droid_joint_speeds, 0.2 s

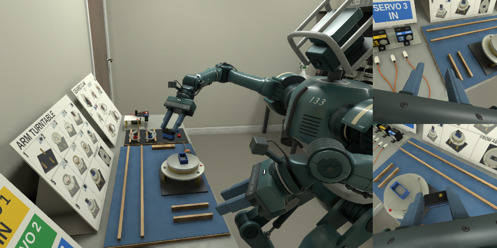R joints 104 50 -100 103 -84 41 4, 560 -116 167, 49 56 -67, 75 -66 0, 39. L joints 74 85 -65 119 -90 49 4, 490 310 169, 66 -39 -64, -51 -86 0, 38. Torso joints 285. Base. Camera 650 693 495, -17 -92 -36, -98 17 3

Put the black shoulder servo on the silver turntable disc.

[0.24, -0.27, -0.23, 0.38, -1.20, 0.07, 1.93, 1.00, 0.00, 0.00, 0.00, 0.00, 0.00, 0.00, 0.00, 0.65, 0.000, 0.000, 0.000, 0.00]
